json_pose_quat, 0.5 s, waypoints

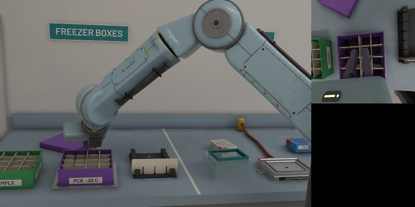R 463 516 90, 66 8 -75, 11 -99 0, 14. Camera -440 487 419, 96 -15 -23, -15 -99 4
{"arm": {"position": [0.463, 0.516, 0.090], "rotation": [0.021, -0.933, -0.052, -0.354], "gripper": 0.014}}

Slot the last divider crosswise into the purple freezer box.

{"arm": {"position": [0.458, 0.453, 0.093], "rotation": [0.106, -0.893, -0.323, -0.295]}}
